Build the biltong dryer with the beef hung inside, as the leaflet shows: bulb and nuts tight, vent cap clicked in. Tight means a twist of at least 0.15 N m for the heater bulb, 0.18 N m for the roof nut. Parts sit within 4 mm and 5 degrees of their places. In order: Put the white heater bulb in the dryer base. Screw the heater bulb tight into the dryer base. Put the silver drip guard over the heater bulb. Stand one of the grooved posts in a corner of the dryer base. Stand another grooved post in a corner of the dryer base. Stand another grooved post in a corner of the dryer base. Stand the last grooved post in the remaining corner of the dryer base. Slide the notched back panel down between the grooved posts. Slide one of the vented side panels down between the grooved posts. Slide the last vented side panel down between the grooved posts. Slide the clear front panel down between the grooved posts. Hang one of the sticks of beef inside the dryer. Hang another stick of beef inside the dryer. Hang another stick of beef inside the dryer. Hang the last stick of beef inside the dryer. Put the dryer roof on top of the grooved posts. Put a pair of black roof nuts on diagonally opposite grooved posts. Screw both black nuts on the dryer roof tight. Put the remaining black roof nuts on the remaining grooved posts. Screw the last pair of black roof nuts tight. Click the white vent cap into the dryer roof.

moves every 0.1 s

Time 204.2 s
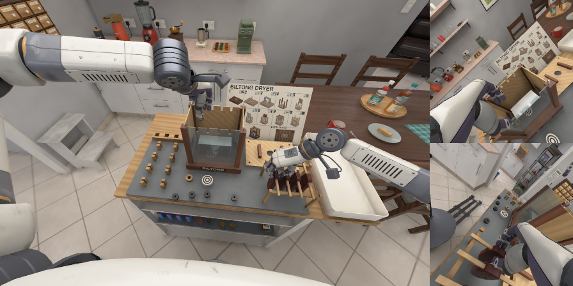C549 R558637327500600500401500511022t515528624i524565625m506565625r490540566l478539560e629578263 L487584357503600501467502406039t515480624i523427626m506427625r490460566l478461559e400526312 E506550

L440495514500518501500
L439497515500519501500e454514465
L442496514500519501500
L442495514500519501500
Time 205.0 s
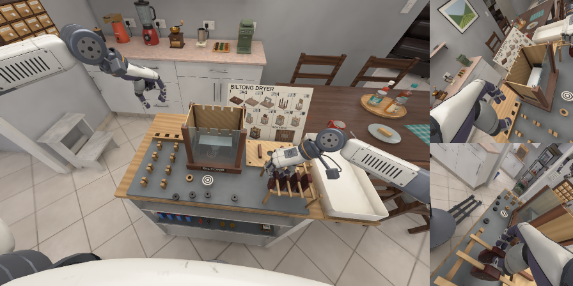C549 R558637327500600500401500511022t515528624i524565625m506565625r490540566l478539560e630578262 L446581367501600500429501429039t515480624i523427626m506427625r490460566l478461559e374539291 E506550

L487499503
hold
hold
hold
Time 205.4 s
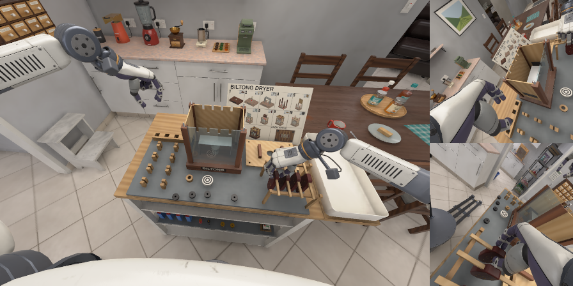C549 R558637327500600500401500511022t515528624i524565625m506565625r490540566l478539560e629578263 L444581368500600500427500431039t515480624i523427626m506427625r490460566l478461559e373539290 E506550

hold
hold
hold
L500500501
hold
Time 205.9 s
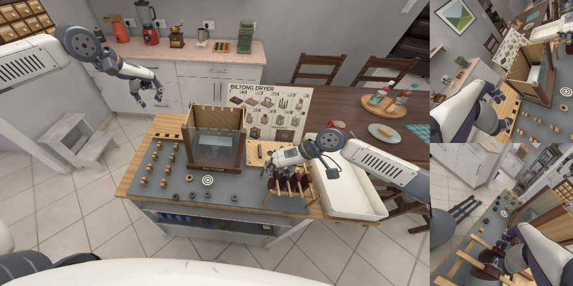C549 R558637327500600500401500511022t515528624i524565625m506565625r490540566l478539560e629578263 L444581368500600500427500431039t515480624i523427626m506427625r490460566l478461559e373539290 E506550

hold
hold
Rt500505500i500495500m500495500
hold
Rt500505500i500494500m500495500
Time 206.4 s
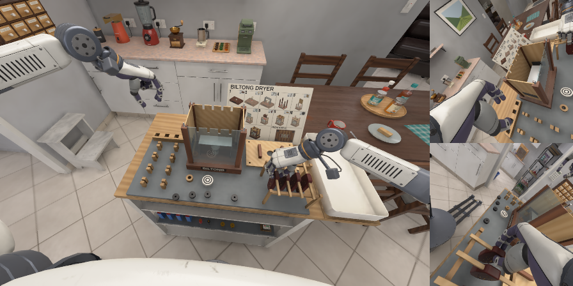C549 R558637327500600500401500511015t515531625i524562626m506561625r490540566l478539560e629578263 L444581368500600500428500431039t515480624i523427626m506427625r490460566l478461559e373539290 E506550

Rt500500499i500494500m500495500
Rt500503499i500498499m500498499
Rt501510497i499496498m500496498r500500498l501500498
Rt502518495i499495498m499495497r500500497
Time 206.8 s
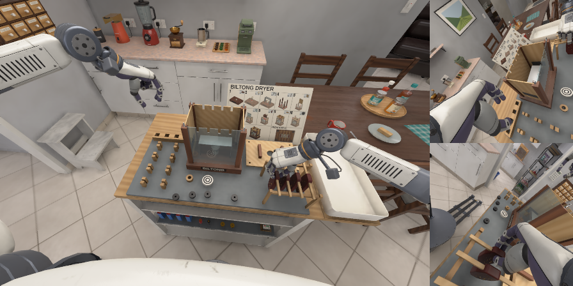C549 R558637327500600500401500511013t515531624i524559625m507559625r490540566l479539559e629578263 L444581368500600500428500431039t515480624i523427626m506427625r490460566l478461559e373539290 E506550

Rt502519494i498493498m499493497l501500497
Ri498492497r500500497l501500497
Rr500500497
R500498500i499491497r500500497l500500498
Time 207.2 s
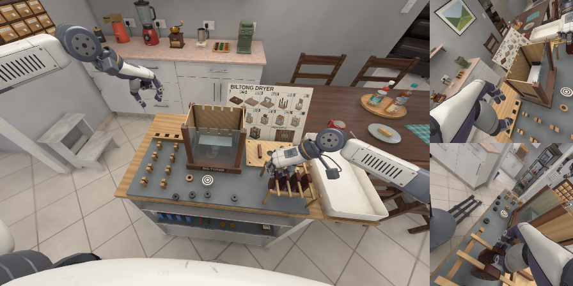C549 R558637327500600500401500511011t515533624i523560625m506560625r490540562l479539556e629578263 L444581368500600500428500431039t515480624i523427626m506427625r490460566l478461559e373539290 E506550

R500489500m500492496r500500497l500500498
R500477500
R500462500r500501497l500501498
R499450500
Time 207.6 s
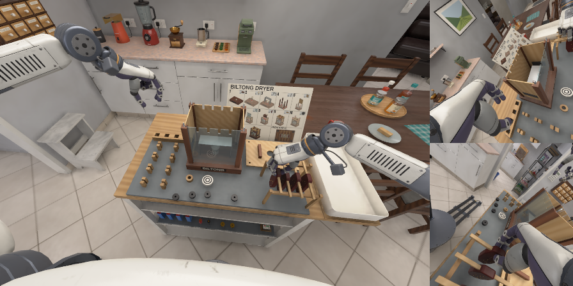C549 R558629327500600500401500511011t515533624i524559625m507559625r491540559l479540554e630575262 L444581368500600500428500431039t515480624i523427626m506427625r490460566l478461559e373539290 E506550

R500442500
R500439500r499501499l500501498
R500440500500500500500e503478505
R499439500
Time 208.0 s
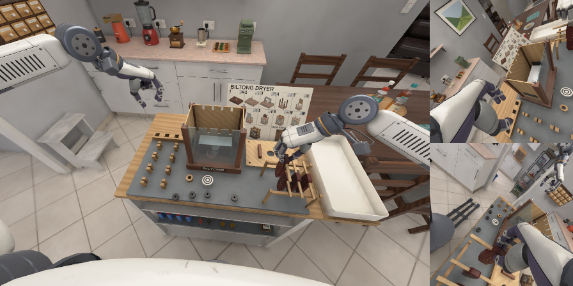C549 R558606327500600500401500511011t515533624i524559625m507559625r490541557l478541551e631568264 L444581368500600500428500431039t515480624i523427626m506427625r490460566l478461559e373539290 E506550

R500440500r500501499l500501499
R500440500
R499441501
R497441503
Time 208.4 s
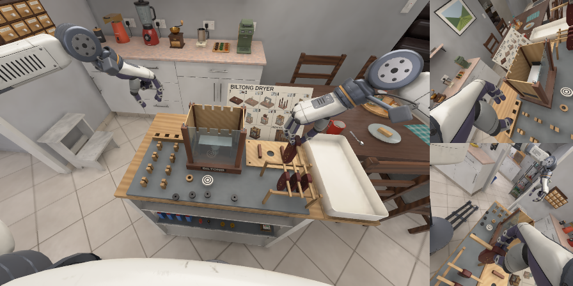C549 R558583327500600500401500511011t515533624i524559625m507559625r490542556l478542551e630561268 L444581368500600500428500431039t515480624i523427626m506427625r490460566l478461559e373539290 E506550

R489445511e486479528
R479453520e480479535
R467470531e473483541
R460484538
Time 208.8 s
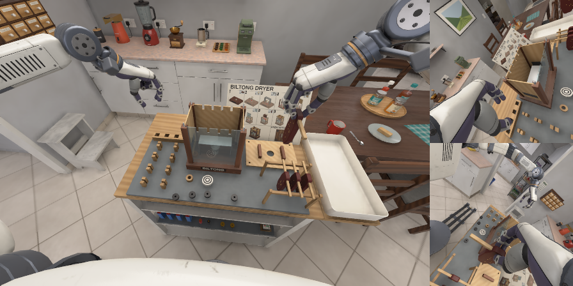C549 R551565334500600500401500511011t515533624i524559625m507559625r490542556l478542550e623553281 L444581368500600500428500431039t515480624i523427626m506427625r490460566l478461559e373539290 E506550

R456495542
R456499543
R457500543
R457500542
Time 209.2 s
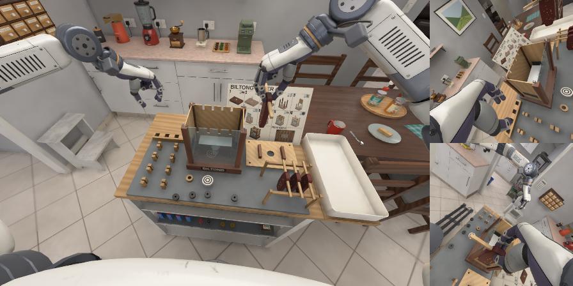C550 R534564350500600499401501511011t515533624i524559625m507559625r490542556l478542550e607551297 L444581368500600500428500431039t515480624i523427626m506427625r490460566l478461559e373539290 E506550

R457500541
R457503541e452489527
R463515537
R471529530
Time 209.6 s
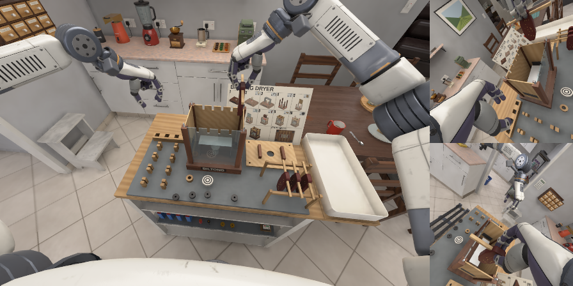C549 R518565365500600499401501511011t515533624i524559625m507559625r490542556l478542550e589548308 L444582368500600500428500431039t515480624i523427626m506427625r490460566l478461559e373539290 E506550

R483544517
R494552508
R501554502
R502550500e508526495
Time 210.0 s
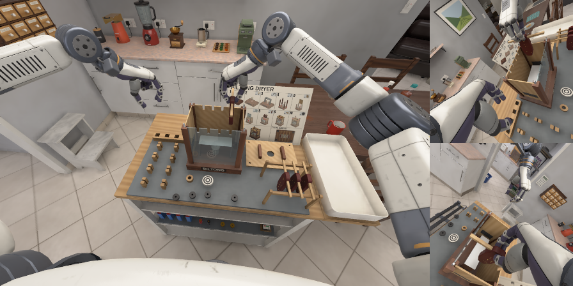C549 R514584370501600500401501511011t515533624i524559625m507559625r490542556l478542550e586557309 L444582368500600500427500431039t515480624i523427626m506427625r490460566l478461559e373540290 E506550

R500539499e506519496
R500528499e504514497
R499515500e502507498
Re501502499
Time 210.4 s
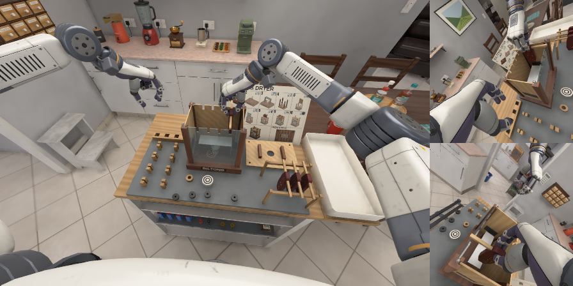C550 R514595370500600500401500511011t515533624i524559625m507559625r490542556l478542550e588563308 L444581368500600500428500431039t515480624i523427626m506427625r490460566l478461559e373539290 E506550

hold
hold
hold
R501500499
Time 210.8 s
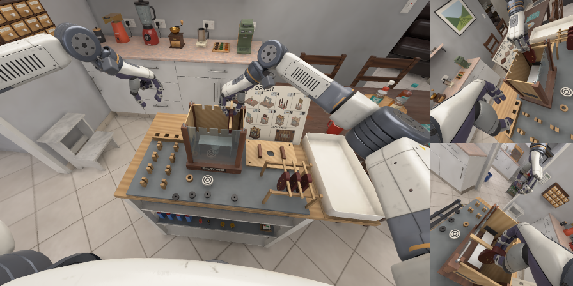C549 R514596370500600500401500511011t515533624i524559625m507559625r490542556l478542550e587562308 L444581368500600500428500431039t515480624i523427626m506427625r490460566l478461559e373539290 E506550

R501502499
R502505499499500500500
R502506499499501500500
R501505499
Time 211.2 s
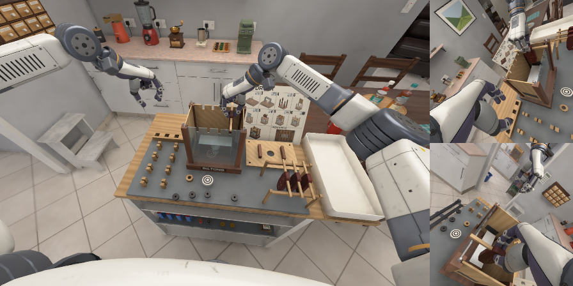C549 R515597370500600499401500512011t515533624i524559625m507559625r490542556l478542550e588563308 L444581368500600500428500431039t515480624i523427626m506427625r490460566l478461559e373539290 E506550

R499503499
R499502500
R500502500
R502502500
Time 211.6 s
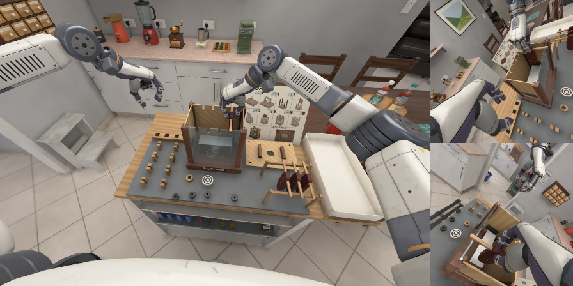C549 R515598370500600499401500512011t515533624i524559625m507559625r490542556l478542550e588564308 L444581368500600500428500431039t515480624i523427626m506427625r490460566l478461559e373539290 E506550

R501503500
R500503500
R500505500
R500505500
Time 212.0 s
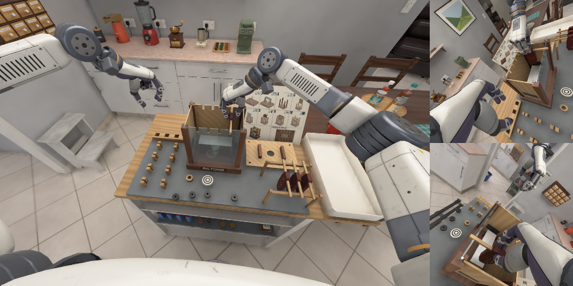C549 R515600370500600499401500512011t515533624i524559625m507559625r490542556l478542550e588565307 L444581368500600500428500431039t515480624i523427626m506427625r490460566l478461559e373539290 E506550

R500506500
R500506500
R500506500
R500506500
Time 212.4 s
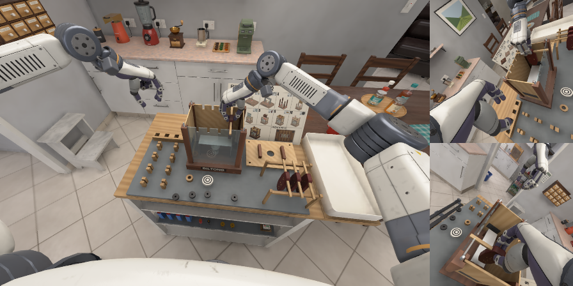C549 R515602370500600499401500512011t515533624i524559625m507559625r490542556l478542550e588566307 L444581368500600500428500431039t515480624i523427626m506427625r490460566l478461559e373539290 E506550

R500505500
R500504500
hold
hold
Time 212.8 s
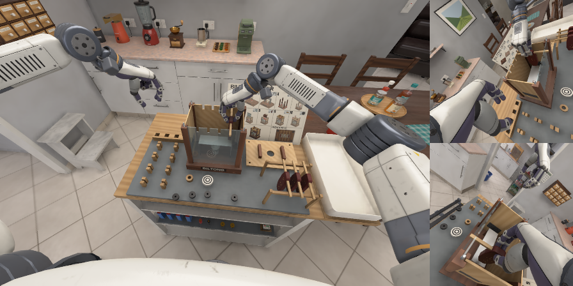C549 R515604370500600499401500512011t515533624i524559625m507559625r490542556l478542550e588567307 L444581368500600500428500431039t515480624i523427626m506427625r490460566l478461559e373539290 E506550

hold
R500500499t501512497i499493498m499494498r500501500
Rt500504499i500498499m500498499r500501500
Rt500499500i500501500m500501500r500499500
Rt500497500i500503500m500503500r500499500
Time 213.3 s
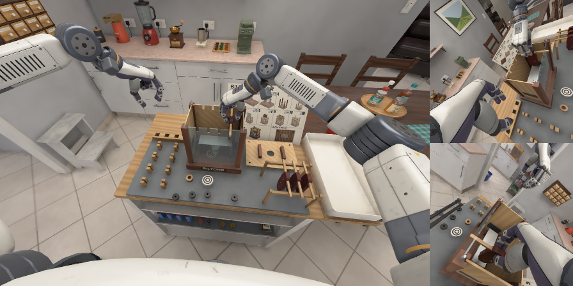C549 R515604369500600499401500512014t515532624i524560626m507561625r490542556l478542550e588567307 L444581368500600500428500431039t515480624i523427626m506427625r490460566l478461559e373539290 E506550

Rt500497500i500504500m500504500
hold
Ri500503500r500499502l500499502
Rm500501500r500499503l500499503
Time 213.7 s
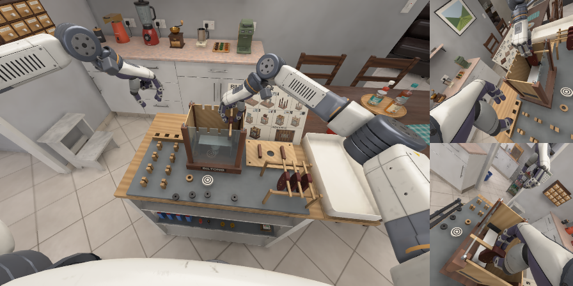C549 R515604369500600499401500512020t515529624i524564625m507564625r490541557l478541551e588567307 L444581368500600500428500431039t515480624i523427626m506427625r490460566l478461559e373539290 E506550

R500498501r500499507l501498506
R500490500r500499506l501499503
R501478500l500500502
R503464497r500500502l500500502
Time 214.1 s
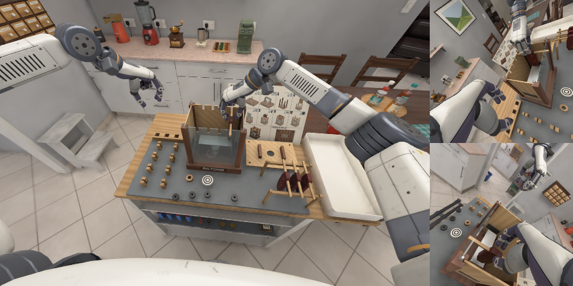C549 R515598369500600499401500512021t515529624i524565625m507565625r490540564l478540556e588565307 L444581368500600500428500431039t515480624i523427626m506427625r490460566l478461559e373539290 E506550

R509457493r500500502
R521464482r500500502e524485490
R535479472l500500502e538493481
R544492465e547501472
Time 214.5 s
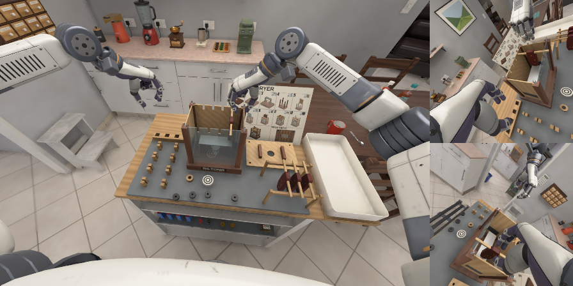C549 R524587362500600500401501512021t515529624i524565625m507565625r490540566l478540558e597560304 L444581368500600500428500431039t515480624i523427626m506427625r490460566l478461559e373539290 E506550

R547498463e547504468
R547500463l501499501e545503465
R546500463500499500500
R545500463
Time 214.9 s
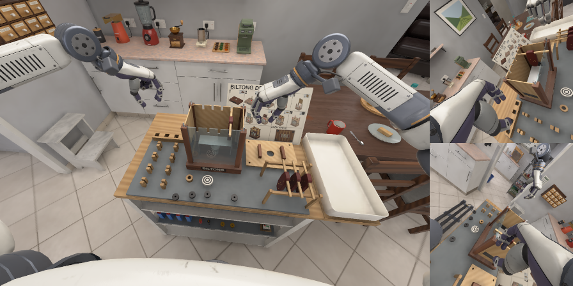C549 R542586348500600500401500512021t515529624i524565625m507565625r490540566l479539560e614561290 L444581368500600500428500431039t515480624i523427626m506427625r490460566l478461559e373539290 E506550

R546501463
R546501463
R546502464
R544509465
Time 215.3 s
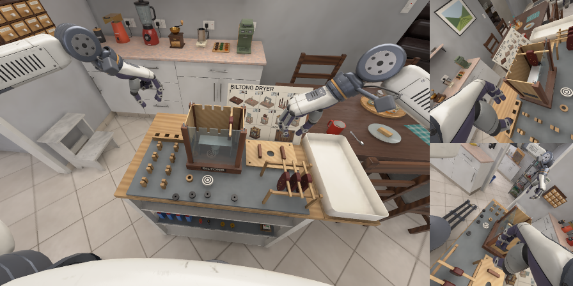C549 R559587333500600501401500512021t515529624i524565625m507565625r490540566l479539560e627562273 L444581368500600500428500431039t515480624i523427626m506427625r490460566l478461559e373539290 E506550

R538519470
R525536480499499500500e515504465
R512550491e508508478
R503558498
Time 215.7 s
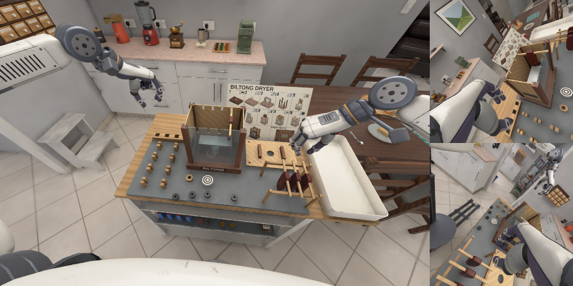C549 R568601326500600500401500511021t515529624i524565625m507565625r490540566l479539560e634564259 L444581368500600500428500431039t515480624i523427626m506427625r490460566l478461559e373539290 E506550

R500558501
R500555501
R500551500
R500540499
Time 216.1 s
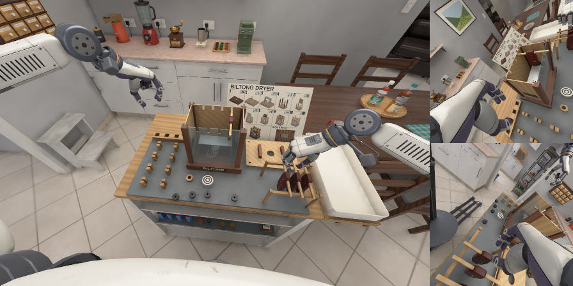C549 R568622326500600499401500511021t515529624i524565625m507565625r490540566l479539560e633570257 L444581368500600500428500431039t515480624i523427626m506427625r490460566l478461559e373539290 E506550

R499527499
R499513500
hold
R500500501
hold
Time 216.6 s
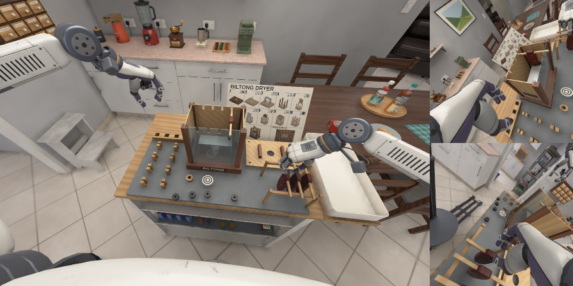C549 R568627326500600500401500511021t515529624i524565625m507565625r490540566l479539560e633573257 L444581368500600500428500431039t515480624i523427626m506427625r490460566l478461559e373539290 E506550

hold
R500510499
R499520499
R499525499500501500500
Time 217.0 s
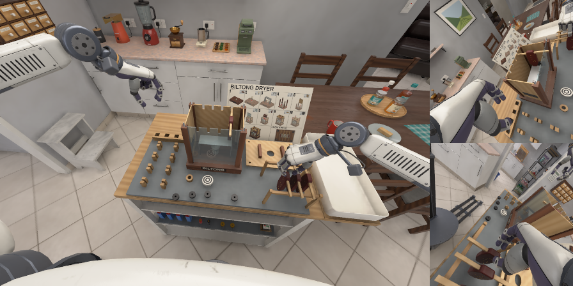C549 R568632326500600500401500511021t515529624i524565625m507565625r490540566l479539560e632574257 L444581368500600500428500431039t515480624i523427626m506427625r490460566l478461559e373539290 E506550

R500522500
R500514500
R500506499
hold
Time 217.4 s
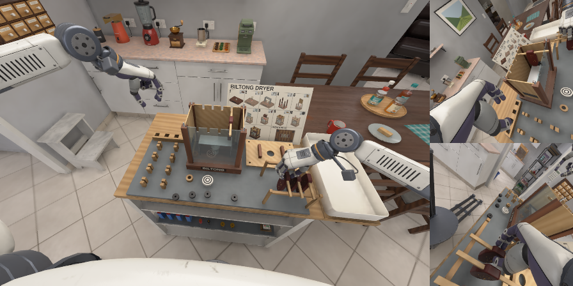C549 R568637326500600500401500512021t515529624i524565625m507565625r490540566l479539560e632576257 L444581368500600500428500431039t515480624i523427626m506427625r490460566l478461559e373539290 E506550

hold
hold
Rt500505500i500494500m500495500
hold
Rt500505500i499494500m500495500
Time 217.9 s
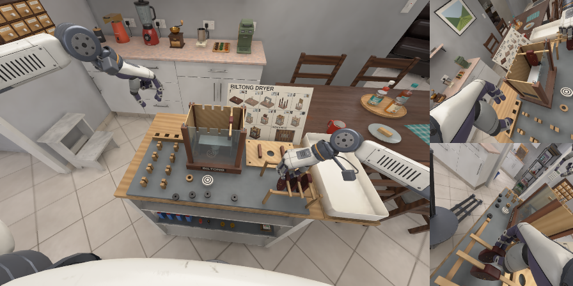C549 R568636326500600500401500512014t515532625i524561626m507561626r490540566l479539560e632576257 L444581368500600500428500431039t515480624i523427626m506427625r490460566l478461559e373539290 E506550

Rt500501500i499498500m500499500
Rt501507498i499496499m500497499l500500499
Rt501514495i499493497m499494497r500500497l500500498
Rt502518493i499491496m499492496l501500497
Rt502517494r500500497
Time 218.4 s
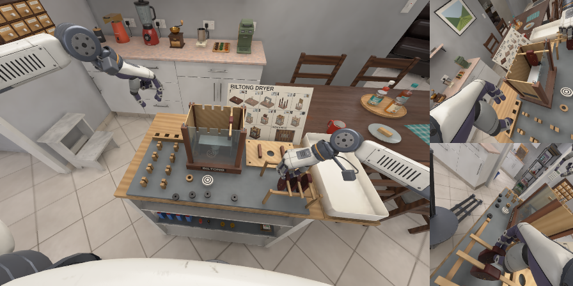C549 R568637326500600500401500512011t515534624i524560625m506560625r490540564l479539558e632576257 L444581368500600500428500431039t515480624i523427626m506427625r490460566l478461559e373539290 E506550

Ri498491497m500492496r500500497l501500497
Rr500500497
R500494500r500500497l500500498
R500483500m499492497r500500497l500500498e502491501
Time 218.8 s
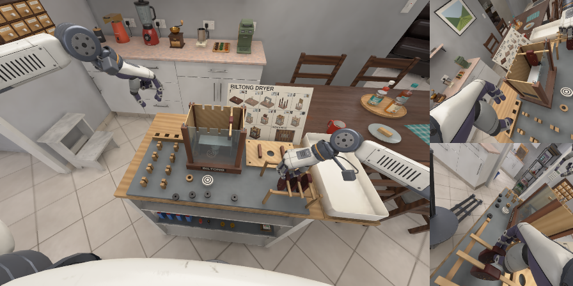C549 R568636326500600500401500512011t515534624i524560625m507560625r491540560l479539555e632576257 L444581368500600500428500431039t515480624i523427626m506427625r490460566l478461559e373539290 E506550

R500467500e504485500
R500453500r499501498l500501498
R500443500
R500439500
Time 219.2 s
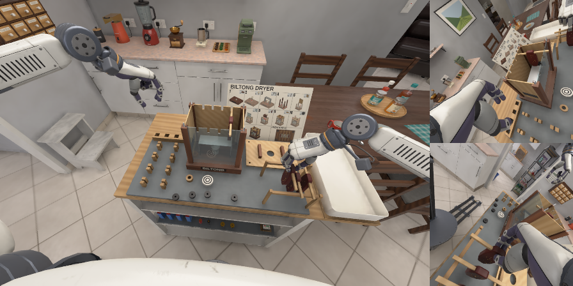C549 R568620326500600500401500512011t515534624i523560625m506560625r490540558l479540552e634570257 L444581368500600500427500431039t515480624i523427626m506427625r490460566l478461559e373539290 E506550

R500439500t501517494r500501499l500501499
R500438500
R500438500e500482508
R500438500r500501499l500501499e499481510
